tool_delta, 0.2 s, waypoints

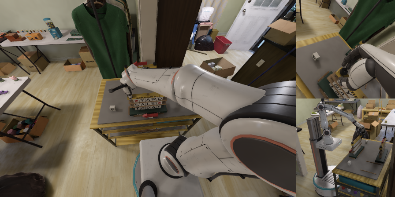R -136 547 449, 2 100 -1, -43 1 90, 40, tips 21 36 177, 33 97 178, 9 97 178, -14 57 94, -31 56 85. Base. Head -6 53. Camera 798, 0 80 60, 100 0 0

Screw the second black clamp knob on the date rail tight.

R499501499499501484499t500499500m500501500r500500500l501500499 B500500500
